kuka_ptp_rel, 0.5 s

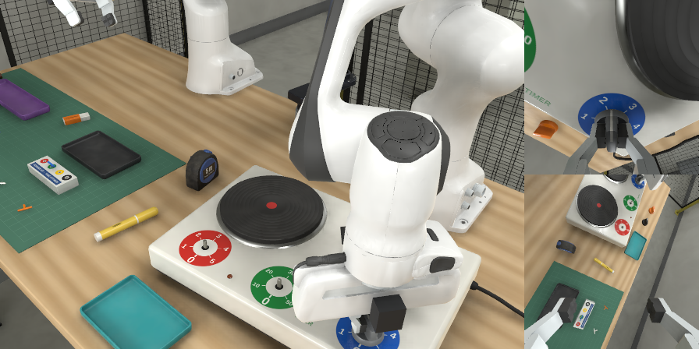R joints 1 -9 28 129 46 53 53, 489 -30 359, -5 56 -82, 78 54 32, 80. L joints 20 7 -41 158 16 17 -155, 411 518 87, 0 0 -100, -87 49 0, 12. Camera 791 767 622, -52 -63 -57, -78 63 0

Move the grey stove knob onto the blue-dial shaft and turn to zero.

L: PTP_REL {A1 11.03, A2 2.58, A3 -9.04, A4 -1.08, A5 8.88, A6 1.29, A7 49.61}
L: GRIP(0.0)
